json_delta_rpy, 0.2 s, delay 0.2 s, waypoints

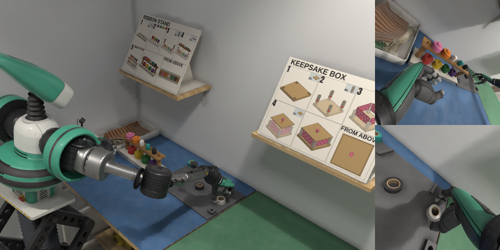R 576 -473 33, 1 1 -100, 99 -11 1, 56, tips 15 11 124, 24 82 125, 6 82 125, -10 40 66, -22 39 60. L 460 106 90, -6 -97 -24, -96 -1 26, 22, tips 15 -28 124, 21 -66 126, 4 -66 125, -13 -66 122, -27 -68 109. Base. Camera -641 -1279 1165, 68 56 -47, 64 -77 1

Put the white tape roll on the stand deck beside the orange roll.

{"right": {"position": {"x": 0.8, "y": -0.3, "z": -9.0}, "rotation": {"roll": 0.0, "pitch": -0.1, "yaw": 0.0}, "thumb": {"thumb_x": 0.0, "thumb_y": -0.3, "thumb_z": 0.0}, "index": {"index_x": 0.0, "index_y": 0.5, "index_z": 0.0}, "middle": {"middle_x": 0.0, "middle_y": 0.2, "middle_z": 0.0}, "ring": {"ring_x": 0.0, "ring_y": -0.1, "ring_z": 0.0}, "little": {"little_x": 0.2, "little_y": 0.0, "little_z": 0.1}}, "left": {"position": {"x": -0.4, "y": -0.9, "z": -0.5}, "index": {"index_x": 0.2, "index_y": 0.2, "index_z": -0.6}, "middle": {"middle_x": 0.0, "middle_y": -0.8, "middle_z": 0.4}, "little": {"little_x": 0.0, "little_y": -0.2, "little_z": 0.0}}, "base": {"forward": 0.2, "left": 0.0, "turn_left": 0.0}}
